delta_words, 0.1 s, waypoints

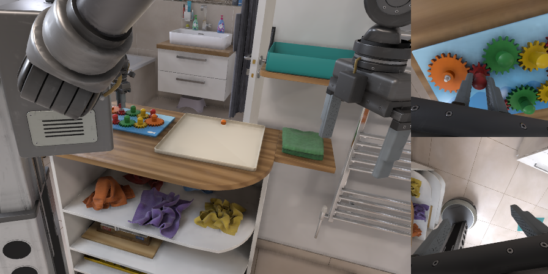R 232 205 400, 0 100 0, 28 0 -96, 110. L -377 552 1399, 0 100 0, 72 0 -69, 25. Base. Camera 619, 3 45 89, 100 -6 0

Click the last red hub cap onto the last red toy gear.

R right 1 down 1 near 1 L down 12 tipaway 0 close 12 B500500500
